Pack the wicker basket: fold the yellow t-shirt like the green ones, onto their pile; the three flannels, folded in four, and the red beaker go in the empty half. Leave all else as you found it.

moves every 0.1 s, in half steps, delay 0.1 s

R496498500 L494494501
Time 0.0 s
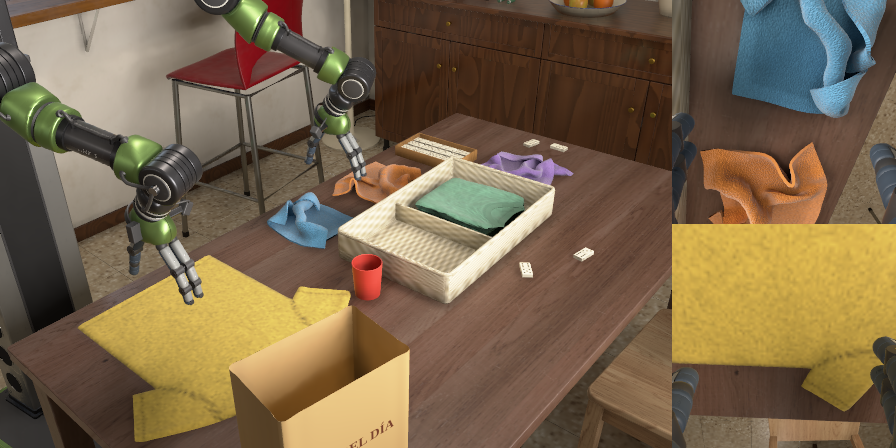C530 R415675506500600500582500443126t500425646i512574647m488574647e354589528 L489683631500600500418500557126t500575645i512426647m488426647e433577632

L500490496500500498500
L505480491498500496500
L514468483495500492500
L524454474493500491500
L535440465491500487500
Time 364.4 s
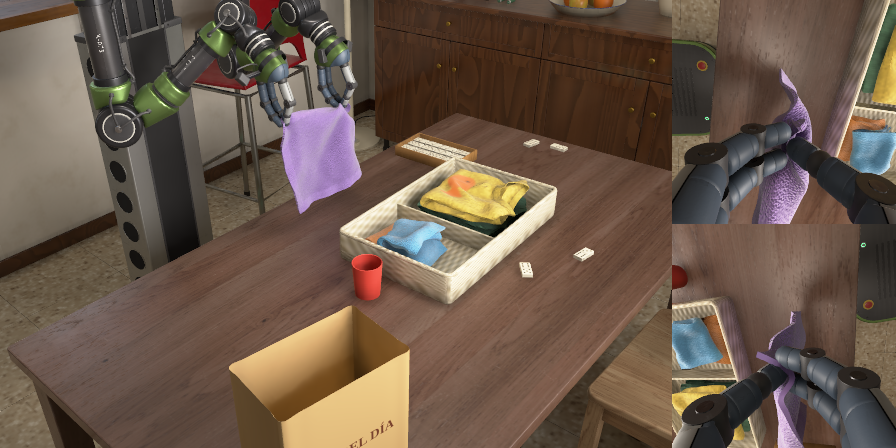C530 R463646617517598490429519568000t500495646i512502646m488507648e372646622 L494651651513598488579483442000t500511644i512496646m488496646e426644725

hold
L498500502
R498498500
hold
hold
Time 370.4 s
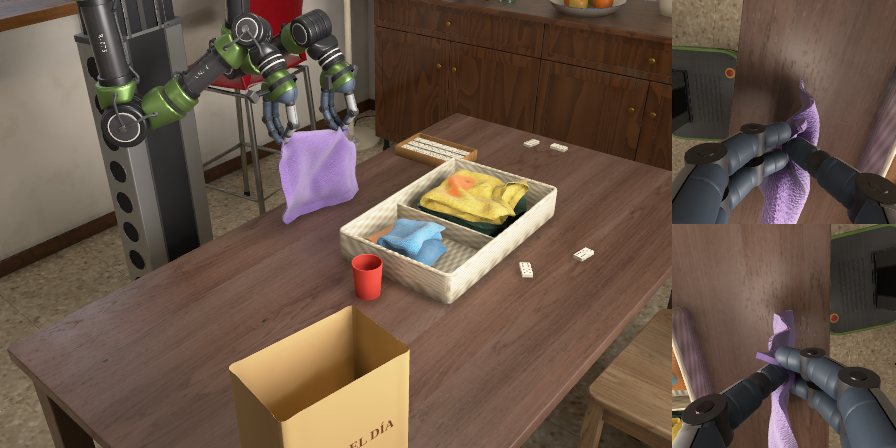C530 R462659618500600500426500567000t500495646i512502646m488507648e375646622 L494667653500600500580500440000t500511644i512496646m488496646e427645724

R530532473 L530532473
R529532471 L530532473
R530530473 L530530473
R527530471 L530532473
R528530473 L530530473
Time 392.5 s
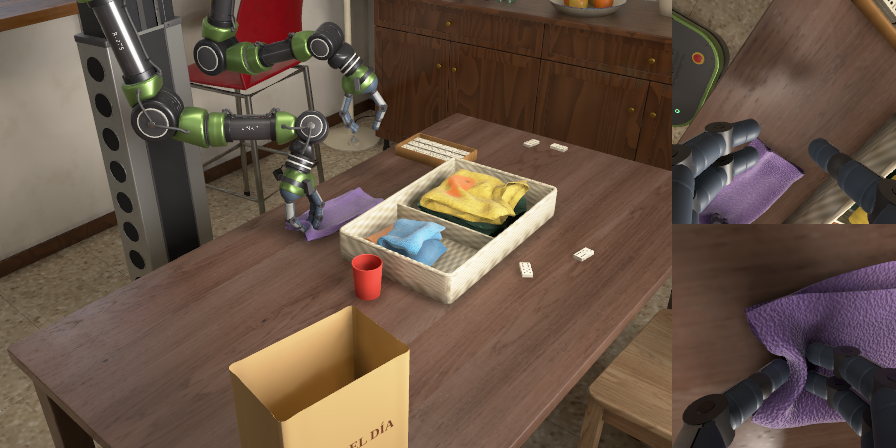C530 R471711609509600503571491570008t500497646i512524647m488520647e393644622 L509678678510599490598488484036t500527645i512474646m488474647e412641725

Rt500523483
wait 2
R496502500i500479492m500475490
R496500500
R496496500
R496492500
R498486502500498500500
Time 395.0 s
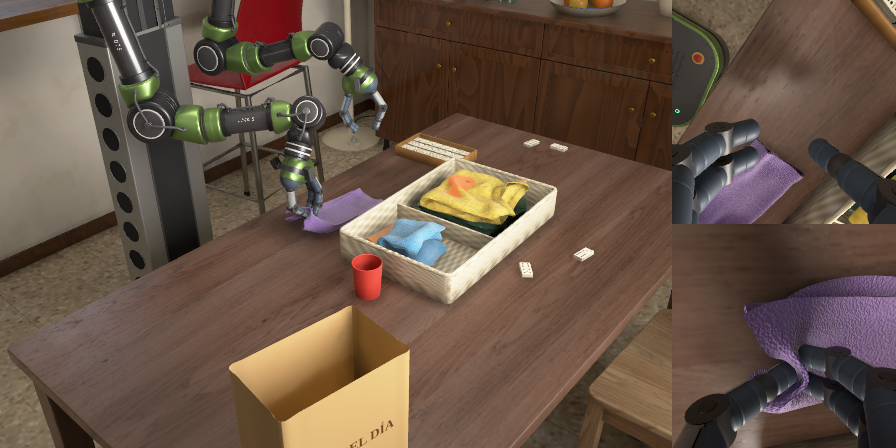C530 R472703611512599507563487576000t500502642i512518645m488517646e390644622 L510678678510599490598488484036t500527645i512474646m488474647e412641726

R518436520503478486500
R520430522500476484500
R522428522499474484500
R522428522497474484500
R522428522495474486500
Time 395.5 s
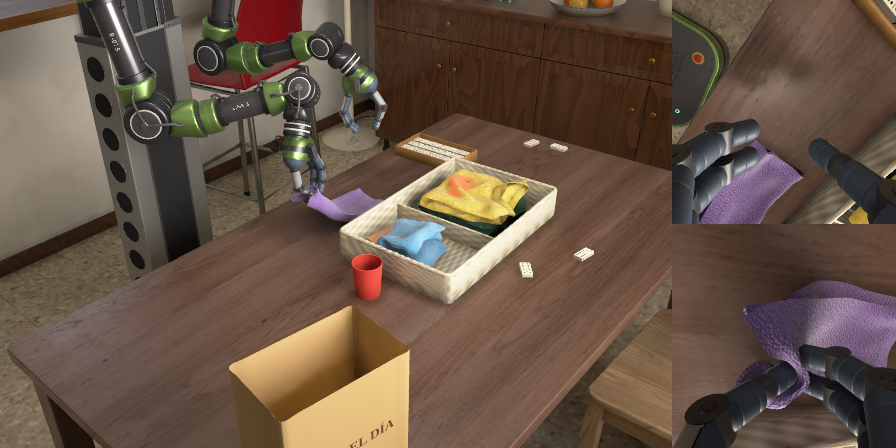C530 R477690615521597511549480585000t500502642i512518645m488517646e388644622 L509678678510599490598488484036t500527645i512474646m488474647e412641726

R522428520493472489500m500476489
R524428520489470491500
R524428522485466493500
R526428524481466494500
R526428524480464496500
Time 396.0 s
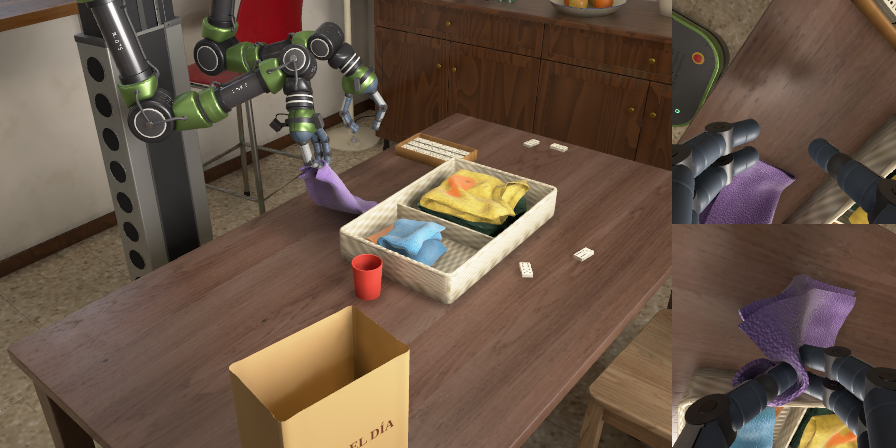C530 R482674619526596509527484595000t500502642i512518645m488517646e391644624 L510678678510599490598488484036t500527645i512474646m488474647e412641725

R526430520480464496500
R526430516480462496500
R523432510480462498500
R522434502482462500500
R520438494482462502500
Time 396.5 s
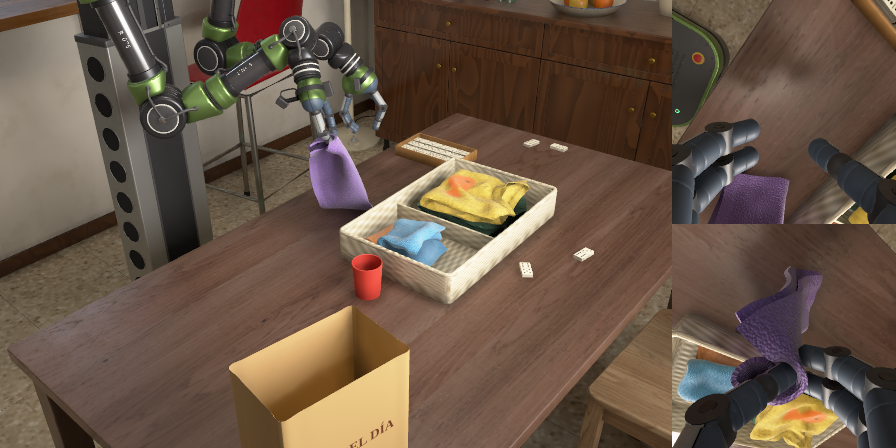C530 R488661622527596503504496600000t500502642i512518645m488517646e396643626 L510678678510599490598488484036t500527645i512474646m488474647e412641726

R519440484484462505500
R518438476485462507500
R519438468485462509500 L498498500
R521440464485462509500
R524446460485462509500
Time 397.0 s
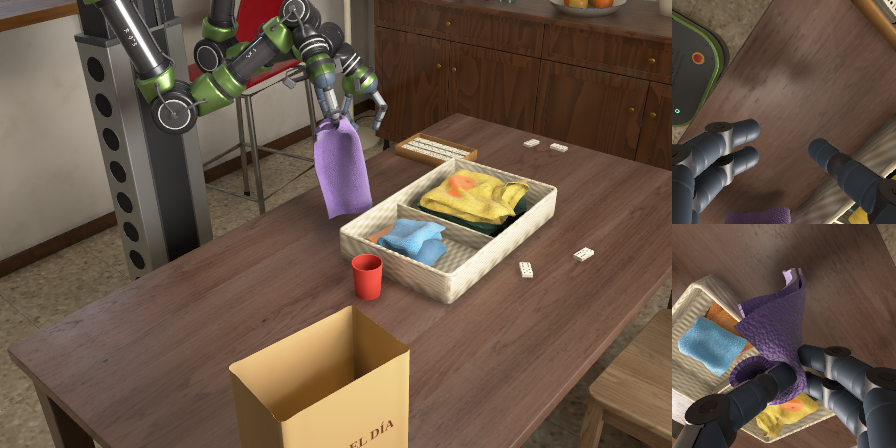C530 R492649619523597498477507597000t500502642i512518645m488516646e403641626 L510678678510599490598488484036t500527645i512474646m488474647e412641726

R526452457485462509500
R528460457485462509500
R530466457487464509500
R536474456489468507500
R540480454492474505500
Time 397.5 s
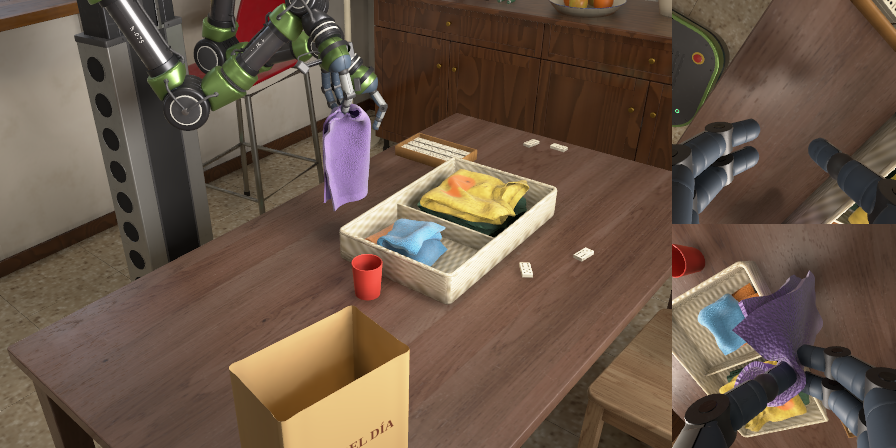C530 R498639610516598494451514586000t500502642i512518645m488516646e410638625 L510678678510599490598488484036t500527645i512474646m488474647e412641725

R546486452494478505500
R551488449496480504500
R555488447496480504500
R559490444496482504500
R559490444494482505500
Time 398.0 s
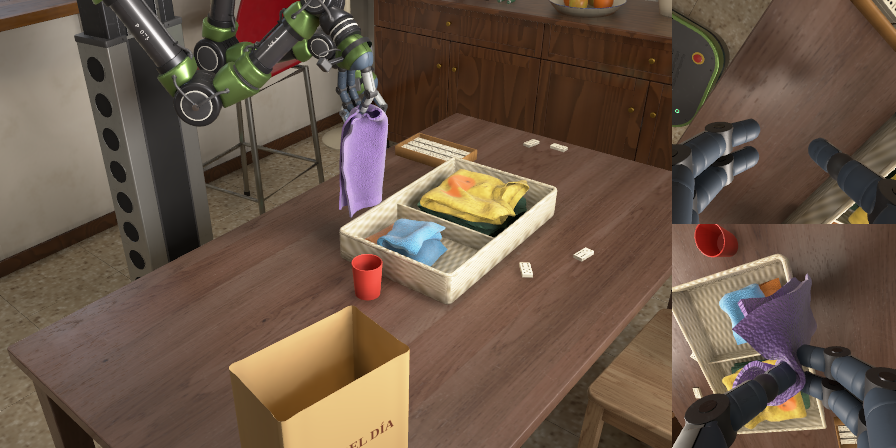C530 R507636600513599492437515576000t500502642i512518645m488516646e419634621 L510678678510599490598488484036t500527645i512474646m488474647e412641726

R559492446494482505500
R557496446496484504500
R557498448498488502500
R555502447
R555504449
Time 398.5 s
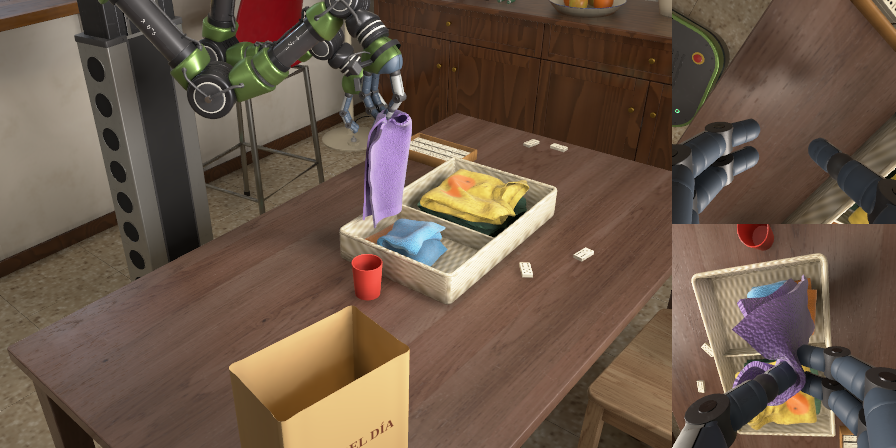C530 R520635589510599491428514568000t500502642i512518645m488516646e428628615 L510678678510599490598488484036t500527645i512474646m488474647e412641726

R553510449500498498500
R554512451
R550514453498498500500
R544514460
R533512467
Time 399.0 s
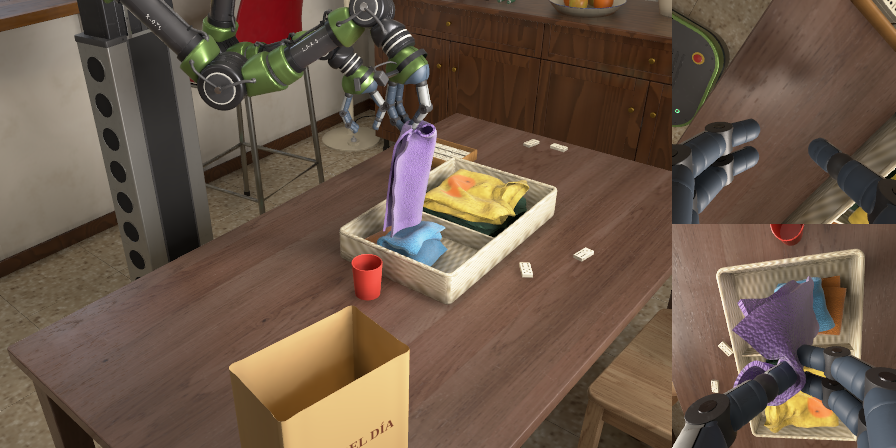C530 R531638578510599491427514567000t500502642i512518645m488516646e436621610 L510678678510599490598488484036t500527645i512474646m488474647e412641726

R524508476500498498500
R513504485
hold
R500500498
hold
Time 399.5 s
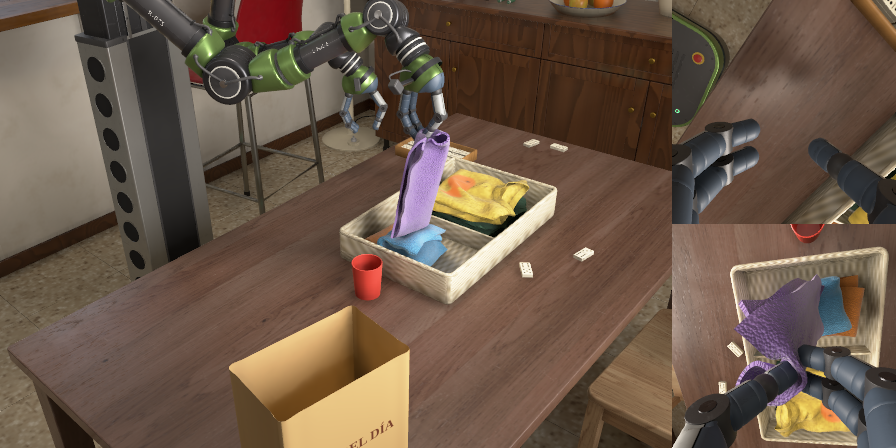C530 R537640574510599491426514566000t500502642i512518645m488516646e439617608 L510678678510599490598488484036t500527645i512474646m488474647e412641726

hold
hold
hold
hold
hold
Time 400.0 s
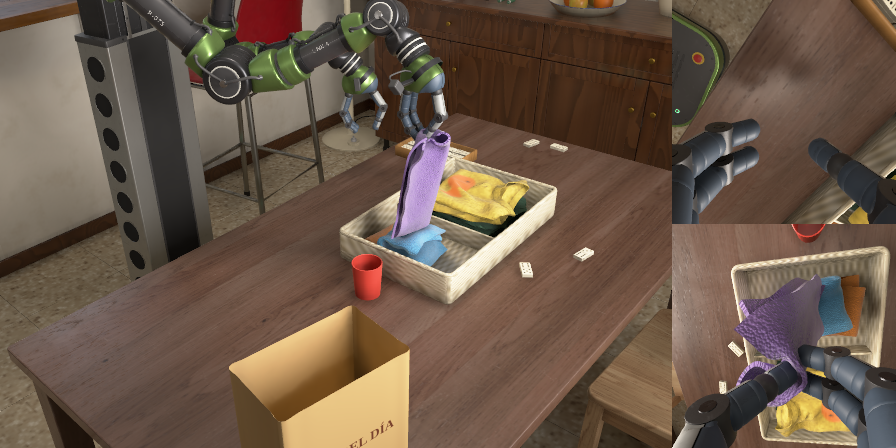C530 R537640574511599491426514566000t500502642i512518645m488516646e439617608 L510678678510599490598488484036t500527645i512474646m488474647e412641726

R498494500
R500490500
R504484500498500498500
R506480497
R510480497496500496500
R512480495496498496500
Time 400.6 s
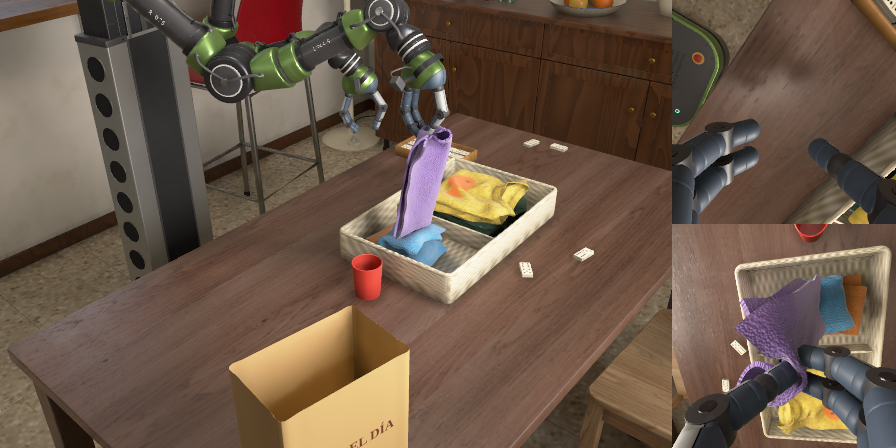C530 R538638573511599490426515566000t500502642i512518645m488516646e439617608 L510678678510599490598488484036t500527645i512474646m488474647e412641726

R515484493495498494500
R517486490495496494500
R517490488496496496500
R517492488496496496500
R513492491498496496500
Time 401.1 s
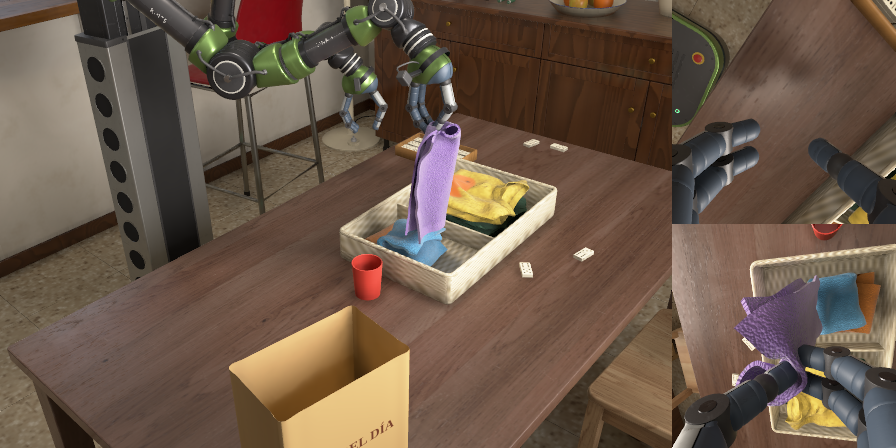C530 R542635571514598487426519564000t500502642i512517645m488516646e441615607 L510678678510599490598488484036t500527645i512474646m488474647e412641726

R509496493
R506496495
hold
hold
hold
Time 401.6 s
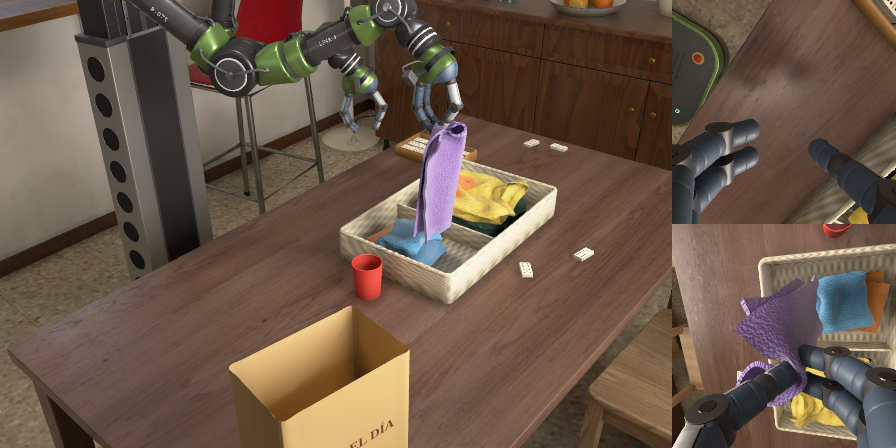C530 R544634570516598486425521563000t500502642i512517645m488516646e442613607 L510678678510599490598488484036t500527645i512474646m488474647e412641726

hold
hold
hold
hold
hold
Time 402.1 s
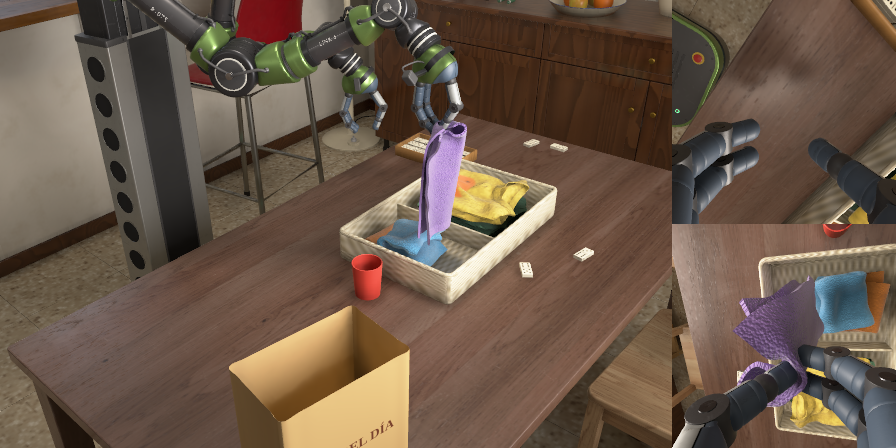C530 R544634570516598486425521563000t500502642i512517645m488516646e442613607 L510678678510599490598488484036t500527645i512474646m488474647e412641726

hold
hold
hold
hold
hold
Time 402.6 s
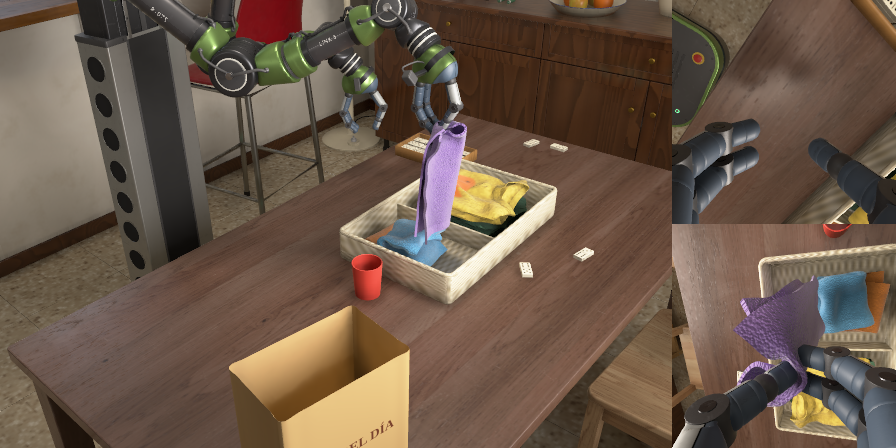C530 R544634570516598486425521563000t500502642i512517645m488516646e442613607 L510678678510599490598488484036t500527645i512474646m488474647e412641726

hold
hold
hold
hold
hold
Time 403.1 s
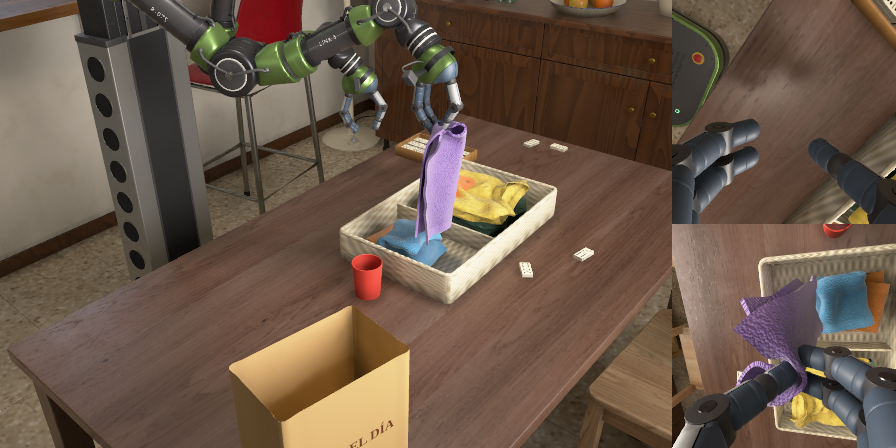C530 R544634570516598486425521563000t500502642i512517645m488516646e442613607 L510678678510599490598488484036t500527645i512474646m488474647e412641726

R492498505
R487500509
R479500516500502502500
R474502521502504502500
R470506523502506502500
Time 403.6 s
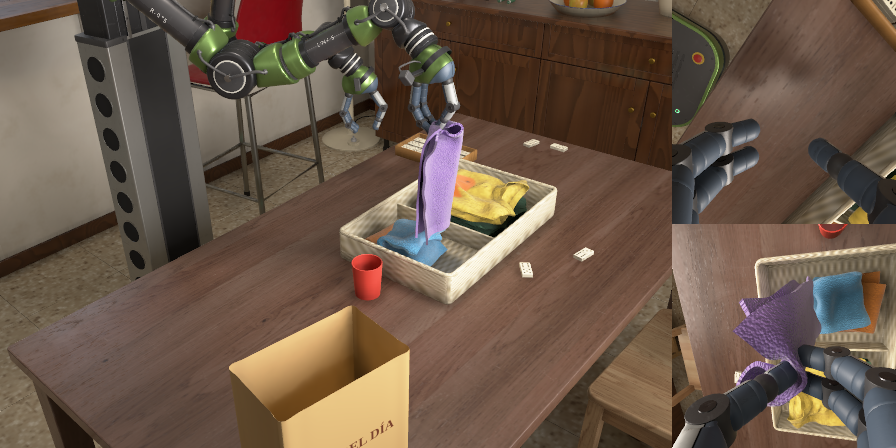C530 R542635572515598486425521563000t500502642i512517645m488516646e441614607 L510678678510599490598488484036t500527645i512474646m488474647e412641726

R468512525504504504500
R468522525
R470528523505502506500
R470534523
R470534523504500504500
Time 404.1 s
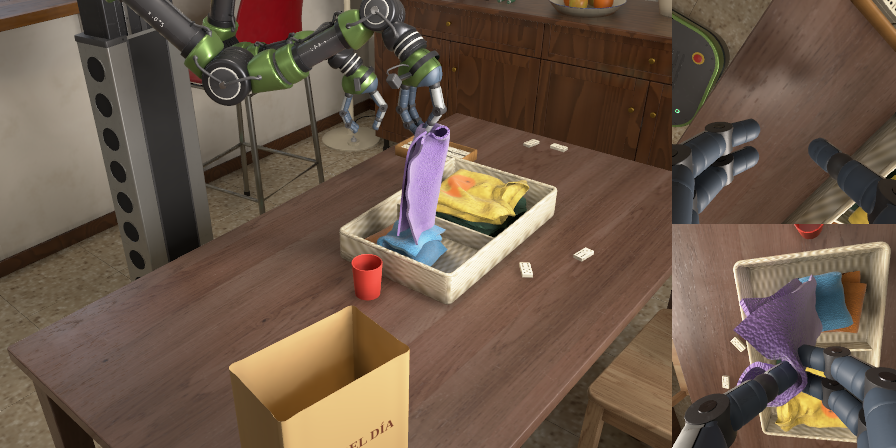C530 R536639577513599489426517566000t500502642i512517645m488516646e438619610 L510678678510599490598488484036t500527645i512474646m488474647e412641726

R470534523
R470532523502500504500
R470532523
R470530523
R470532523
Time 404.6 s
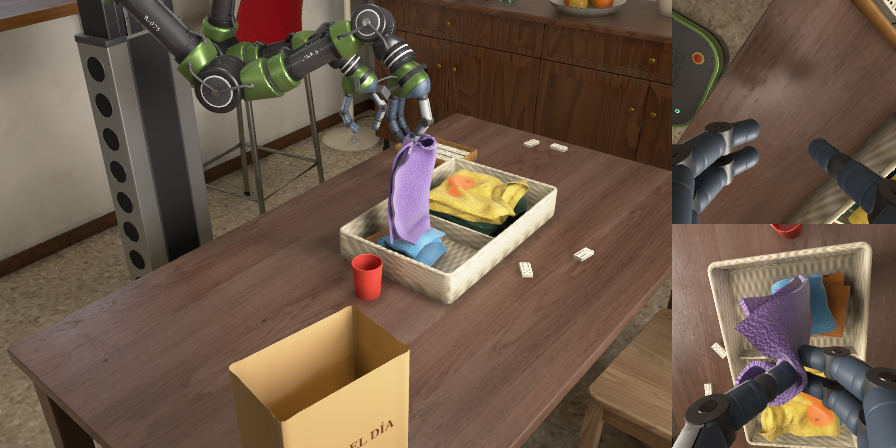C530 R531646582511599490426514566000t500502642i512517645m488516646e433624612 L510678678510599490598488484036t500527645i512474646m488474647e412641726

R470532523
R470532523
R470532523
R470532523
R470534523
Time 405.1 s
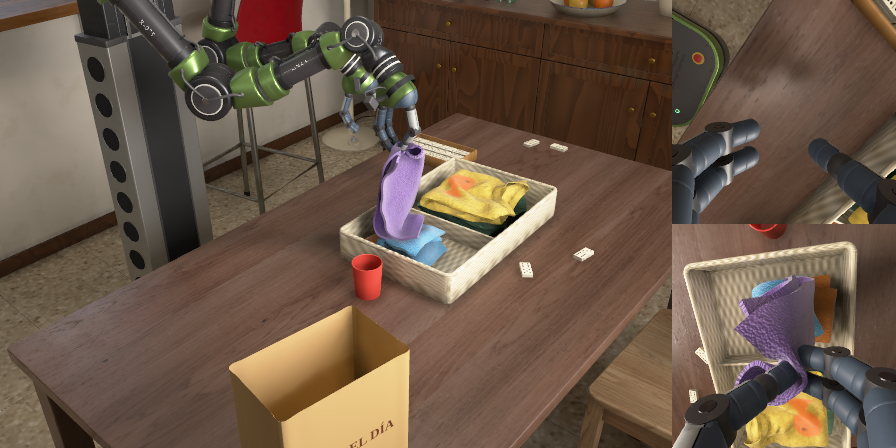C530 R525653586511599490426514566000t500502642i512517645m488516646e426629614 L510678678510599490598488484036t500527645i512474646m488474647e412641726

R470534523
R472534523
R472536521
R474538521
R474538521
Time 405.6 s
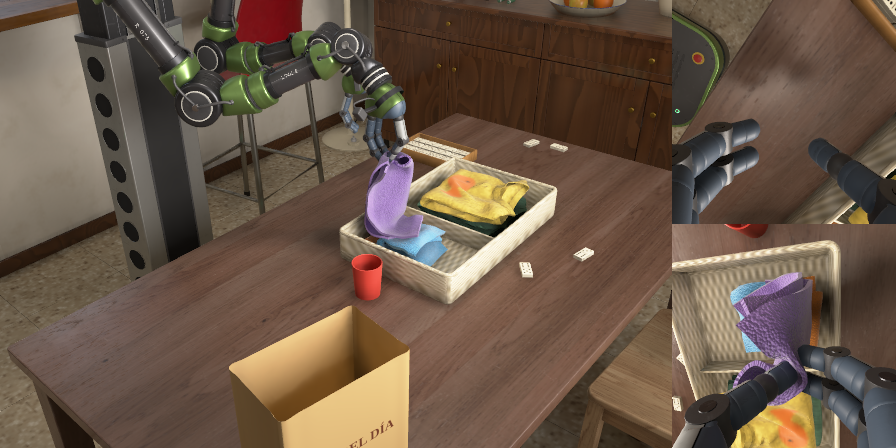C530 R520660591510599490426514566000t500502642i512517645m488516646e420633617 L510678678510599490598488484036t500527645i512474646m488474647e412641726

R476538518500500498500
R477536516498500496500
R479532514
R483526512498498496500
R487520509
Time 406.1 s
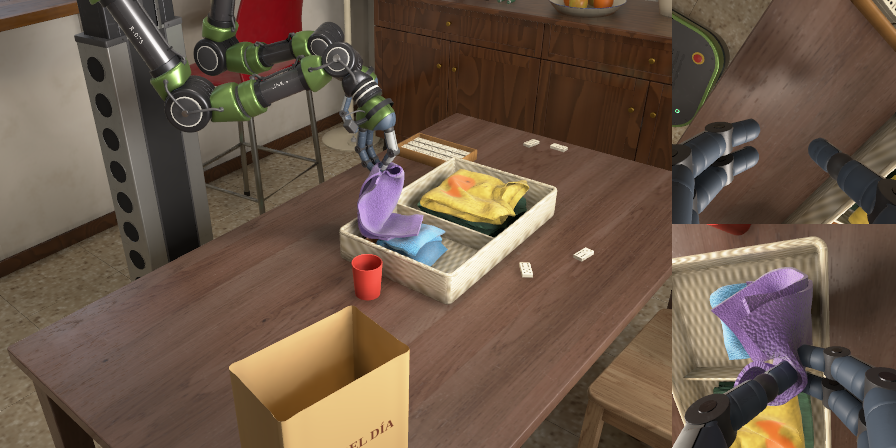C530 R516668594512599489427516566000t500502642i512517645m488516646e413637619 L510678678510599490598488484036t500527645i512474646m488474647e412641726

R492512505498500498500
R496504502
hold
hold
R500500498498500498500
R503502494495500494500
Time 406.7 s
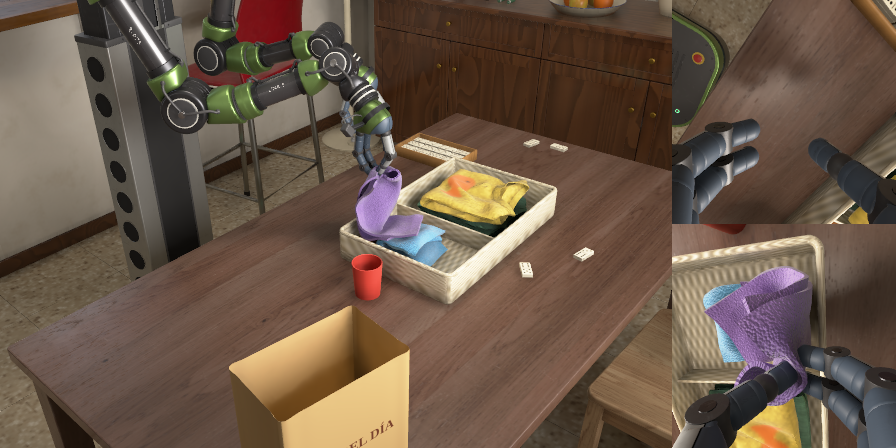C530 R515670595513598488427517566000t500502642i512517645m488516646e411638619 L510678678510599490598488484036t500527645i512474646m488474647e412641726

R507508489493500491500
R511510485491498487500
R514514483489498485500
R516516480486498483500
R518518480484500481500
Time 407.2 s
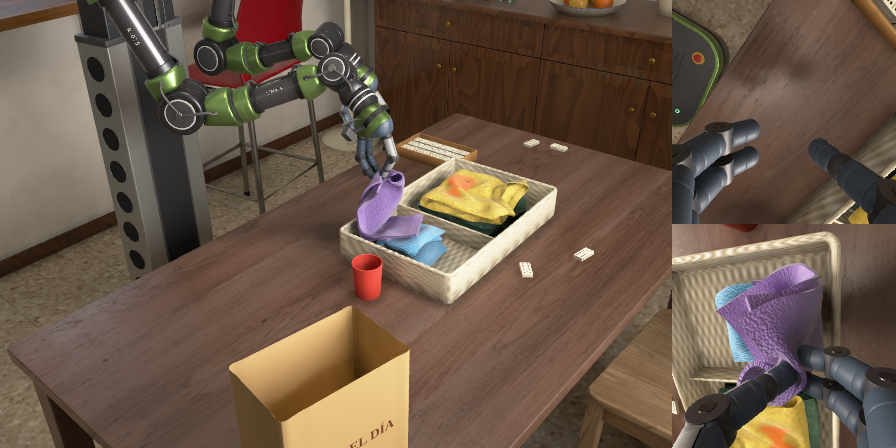C530 R517671593519597484428525564000t500502642i512517645m488516646e409639620 L510678678510599490598488484036t500527645i512474646m488474647e412641726

R520520480484500481500
R520520482484500481500
R522520482484500481500
R520520482484500481500
R520520482486500483500
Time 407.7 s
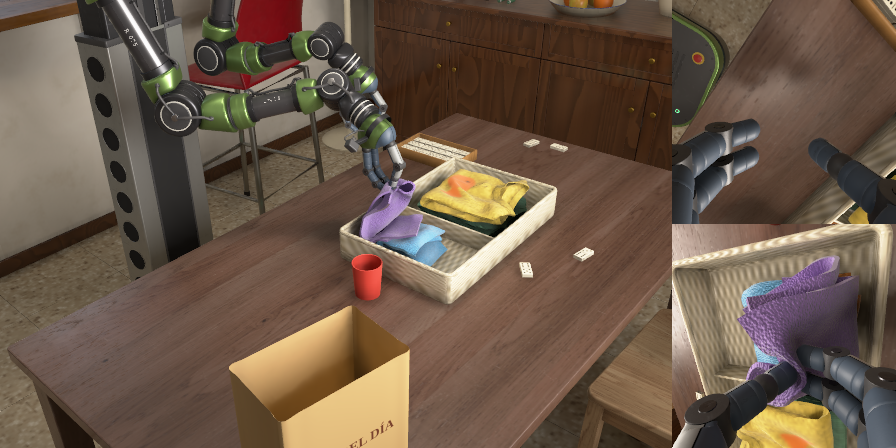C530 R522675589530591473432540561000t500502642i512517645m488516646e407639620 L510678678510599490598488484036t500527645i512474646m488474647e412641726

R520522482486500483500
R520522482486500483500
R518520482489500485500
R517518484489500487500
R513514487493500491500
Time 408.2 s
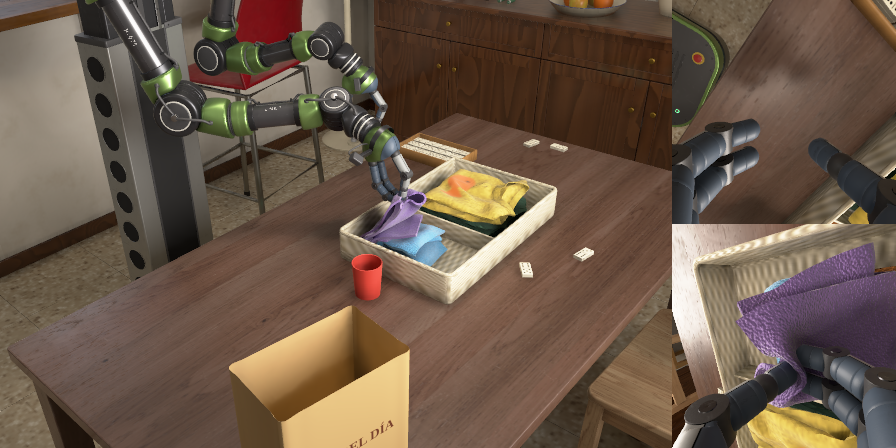C530 R526680585540584465437554556000t500502642i512517645m488516646e407640620 L510678678510599490598488484036t500527645i512474646m488474647e412641726

R507512491493500493500
R504506496
R500502498
hold
hold
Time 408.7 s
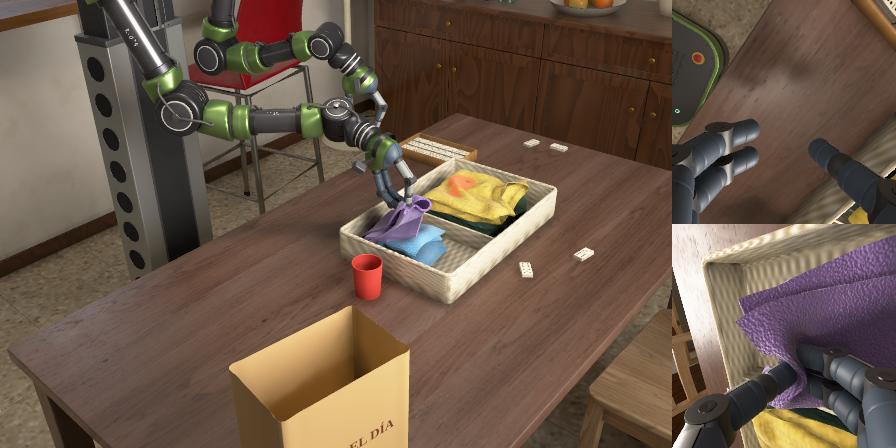C530 R529682583544581461440559554000t500502642i512517645m488516646e407639620 L510678678510599490598488484036t500527645i512474646m488474647e412641726

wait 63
R498490500502500502500
R496482502504500504500
R496468504507500507500
R496458504507500509500
R498446502509500513500
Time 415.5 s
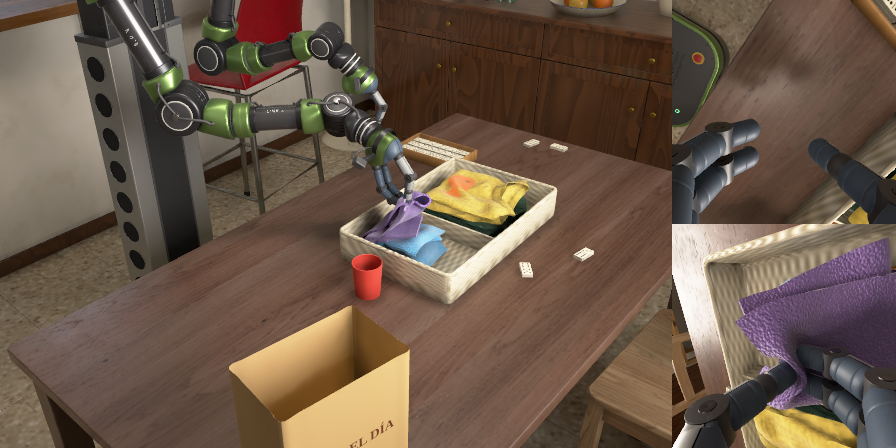C530 R528680583542583463438556555000t500502642i512517645m488516646e408639620 L510678678510599490598488484036t500527645i512474646m488474647e412641726

R498440502511500515500
R500434500513500515500
R502432500516500517500
R504432498516500517500
R506432495514500517500
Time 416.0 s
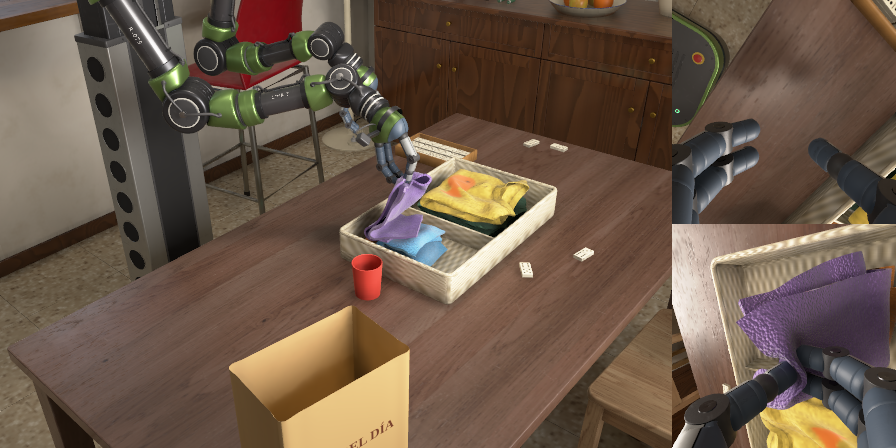C530 R528668583533590471433544560000t500502642i512517645m488516646e412637619 L510678678510599490598488484036t500527645i512474646m488474647e412641726

R507432491514500517500
R509434489514500517500
R511434489511500513500
R513436487509500511500
R515436485507500509500
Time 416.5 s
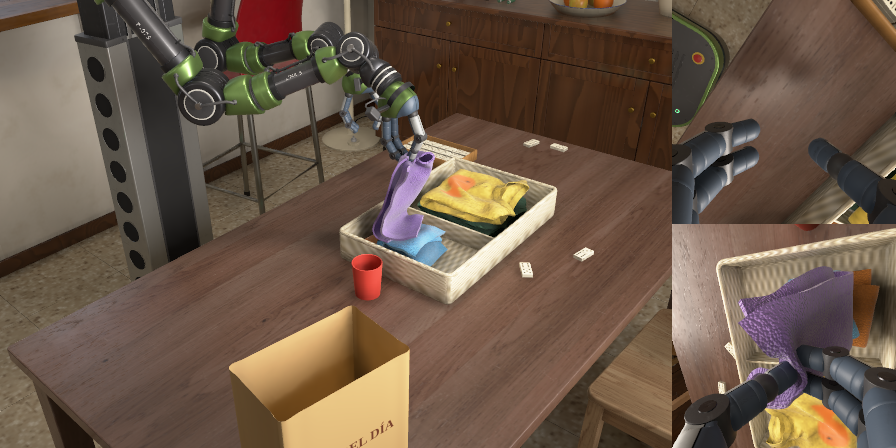C530 R530654582523595479429531563000t500502642i512517645m488516646e422632616 L510678678510599490598488484036t500527645i512474646m488474647e412641726

R518436482507500509500
R520438482507500507500
R522440480507500507500
R526444475507500505500
R528448473
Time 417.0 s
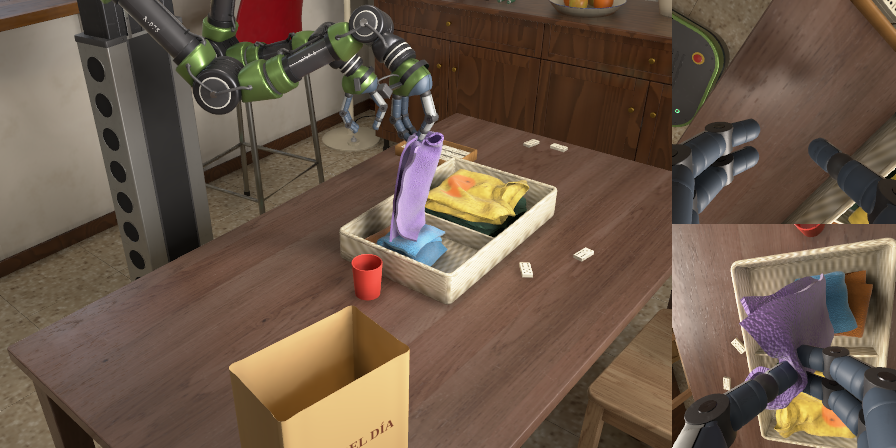C530 R535642578517597484427524565000t500502642i512517645m488516646e432625612 L510678678510599490598488484036t500527645i512474646m488474647e412641726

R528456473
R526462475502500502500
R522470480
R516478482
R509486489
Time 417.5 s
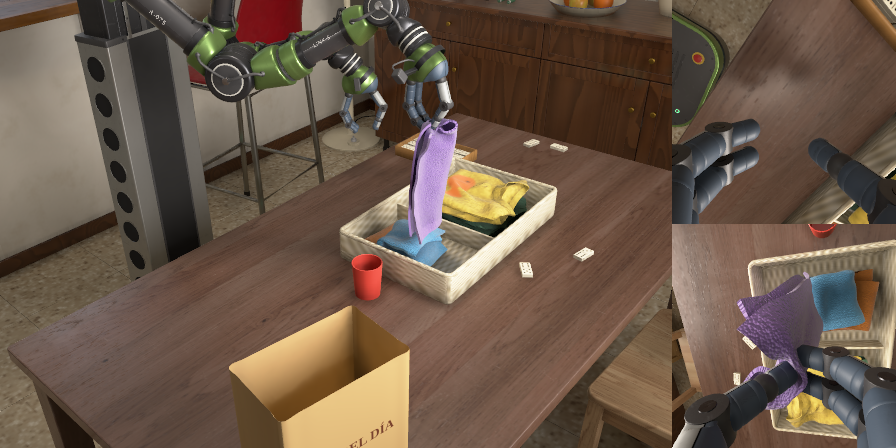C530 R540634573516598486427521565000t500502642i512517645m488516646e440617609 L510678678510599490598488484036t500527645i512474646m488474647e412641726

hold
hold
R498498500
hold
hold
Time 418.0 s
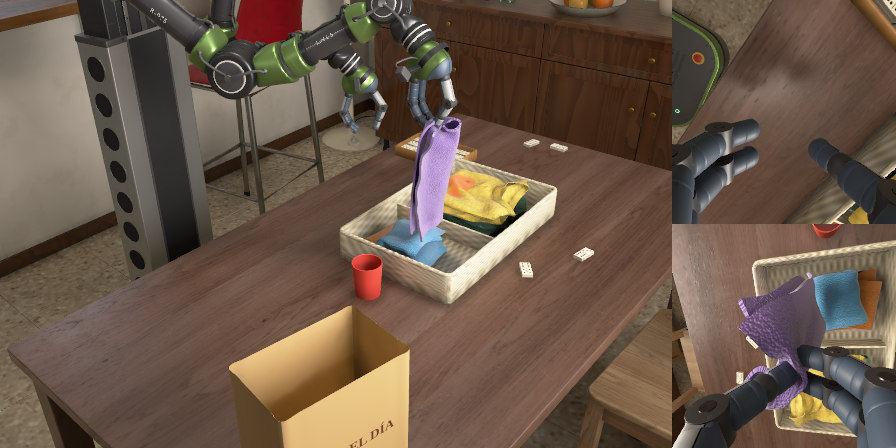C530 R541633572516598486427521565000t500502642i512517645m488516646e441615608 L510678678510599490598488484036t500527645i512474646m488474647e412641726

hold
hold
hold
hold
hold
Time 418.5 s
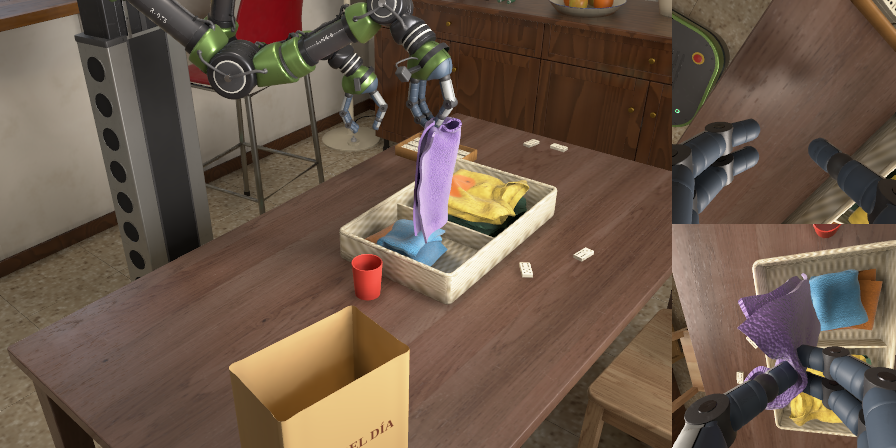C530 R542633572516598486427521565000t500502642i512517645m488516646e441615608 L510678678510599490598488484036t500527645i512474646m488474647e412641726

hold
hold
hold
hold
hold
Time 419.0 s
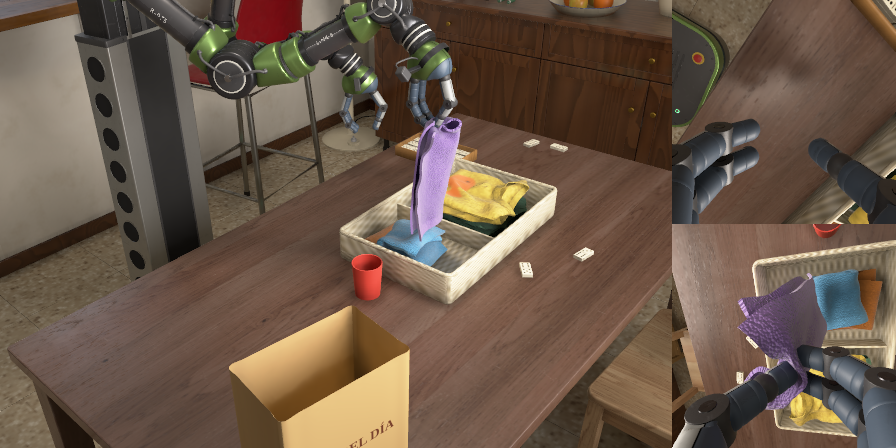C530 R542633572516598486427521565000t500502642i512517645m488516646e441615608 L510678678510599490598488484036t500527645i512474646m488474647e412641726

hold
hold
hold
hold
hold
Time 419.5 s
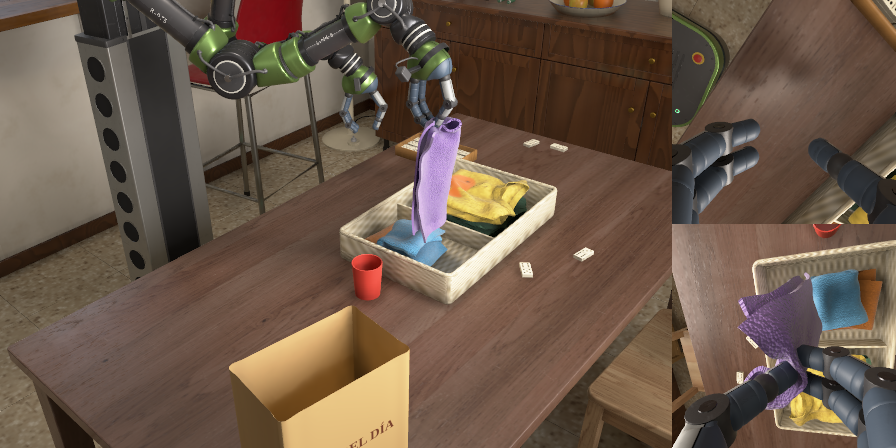C530 R542633572516598486427521565000t500502642i512517645m488516646e441615608 L510678678510599490598488484036t500527645i512474646m488474647e412641726

hold
hold
hold
hold
hold
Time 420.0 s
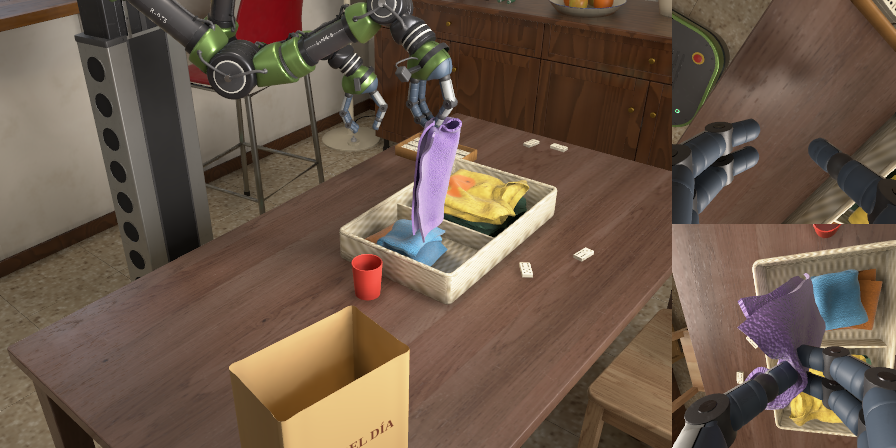C530 R542633572516598486427521565000t500502642i512517645m488516646e441615608 L510678678510599490598488484036t500527645i512474646m488474647e412641726

hold
hold
hold
hold
hold
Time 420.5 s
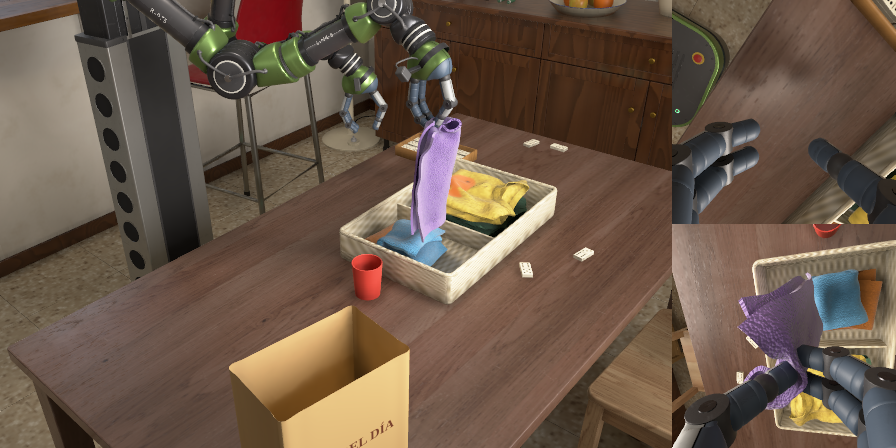C530 R542633572516598486427521565000t500502642i512517645m488516646e441615608 L510678678510599490598488484036t500527645i512474646m488474647e412641726

hold
hold
hold
hold
hold
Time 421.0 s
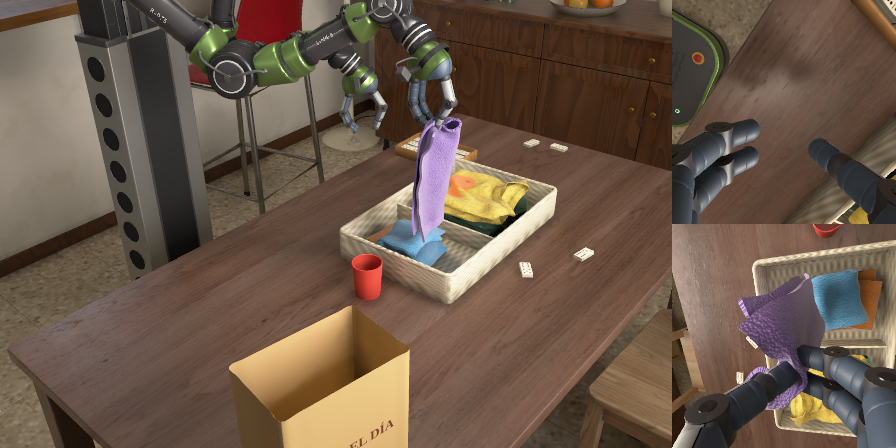C530 R542633572516598486427521565000t500502642i512517645m488516646e441615608 L510678678510599490598488484036t500527645i512474646m488474647e412641726

hold
hold
hold
hold
hold
hold
